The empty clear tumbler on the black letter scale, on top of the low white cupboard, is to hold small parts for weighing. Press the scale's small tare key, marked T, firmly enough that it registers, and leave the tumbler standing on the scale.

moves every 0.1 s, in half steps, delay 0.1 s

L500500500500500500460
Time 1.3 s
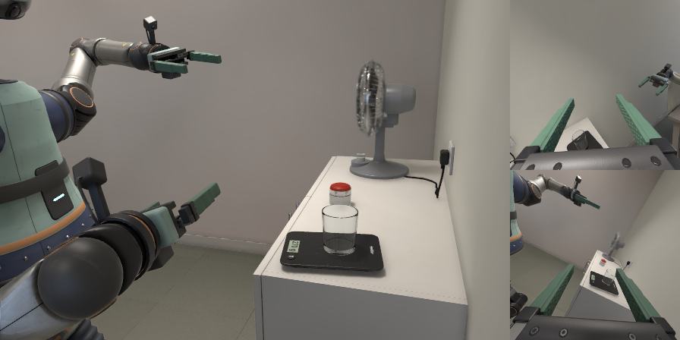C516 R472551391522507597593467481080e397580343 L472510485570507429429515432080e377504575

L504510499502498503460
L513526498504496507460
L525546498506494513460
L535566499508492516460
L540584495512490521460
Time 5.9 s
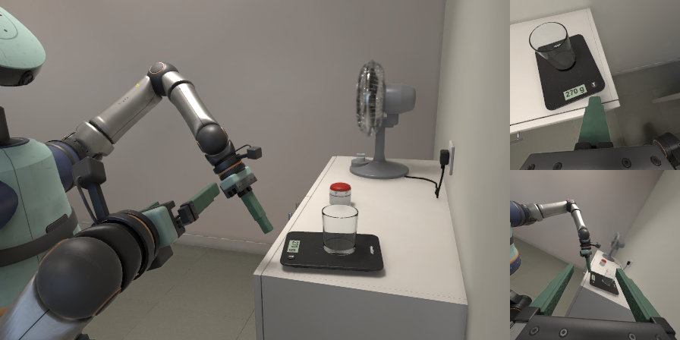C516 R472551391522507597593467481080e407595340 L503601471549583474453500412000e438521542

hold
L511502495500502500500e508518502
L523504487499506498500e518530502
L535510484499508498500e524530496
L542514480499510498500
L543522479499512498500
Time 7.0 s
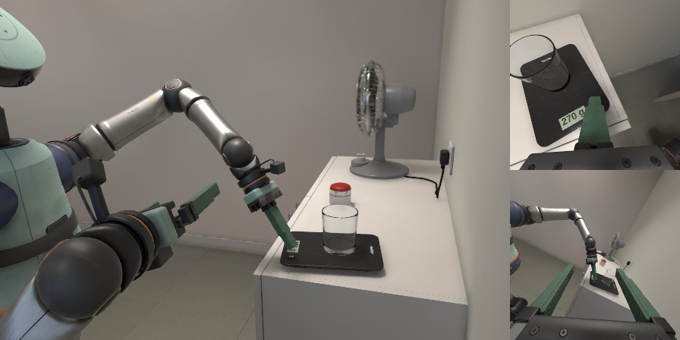C516 R472551392522507597593467481080e407595340 L516609465547581466442500418000e447533538

L500524500e507514500
L499520498e506514501
L498516501e504510499
L500518500e503508498
Le505508497
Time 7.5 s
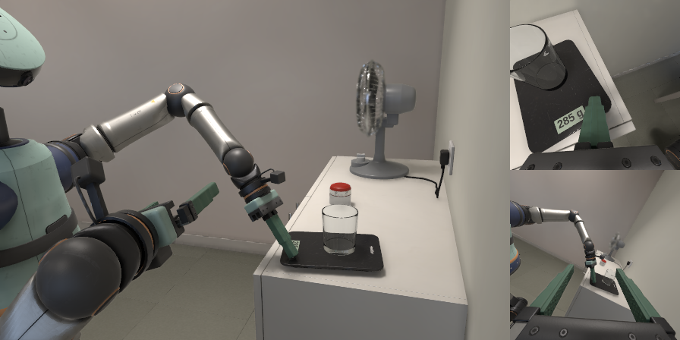C516 R472551392522507597593467481080e407595340 L516614465548580465441500419000e448535538

hold
hold
hold
L500522500
L500524500
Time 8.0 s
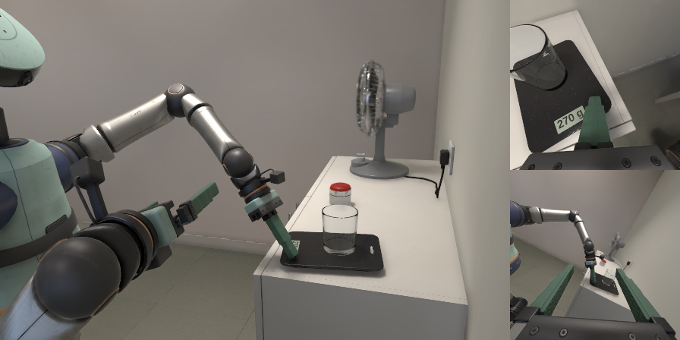C516 R472551392522507597592467481080e407595340 L516614465548580465441500419000e448536538

L500526500
hold
hold
L498504501
L498480501502500503540
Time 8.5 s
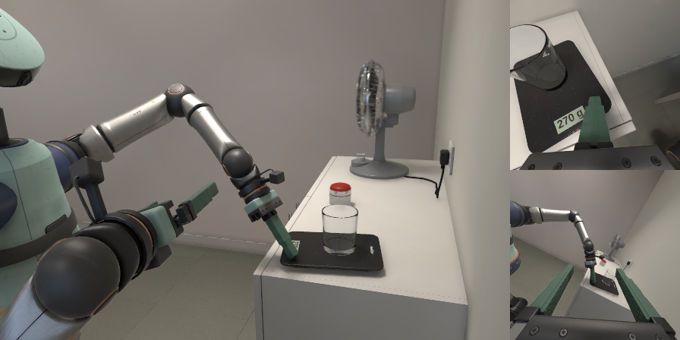C516 R472551392522507597592467481080e407595340 L516614465549580465441500419000e448536538

L495454503501500502540
L490432507500500500540
L475424517501500502540
L463422527500500500540
L453428534500500500540
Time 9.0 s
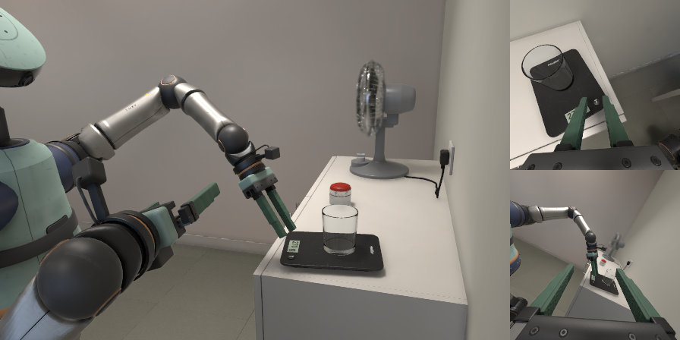C516 R472551391522507597593467481080e407595340 L512599468547581466441500419033e444530542

R500500500 L449438536500500500540
L456450531500500500534
L466464525
L481480515
L490490507
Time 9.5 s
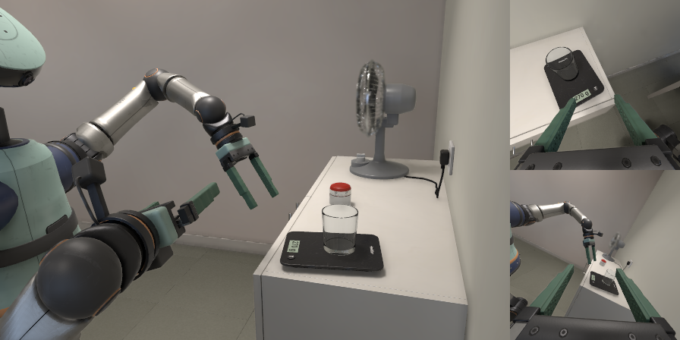C516 R472551391522507597593467481080e407595340 L501584476548581465442500419078e432526554

hold
L498500501
hold
hold
hold
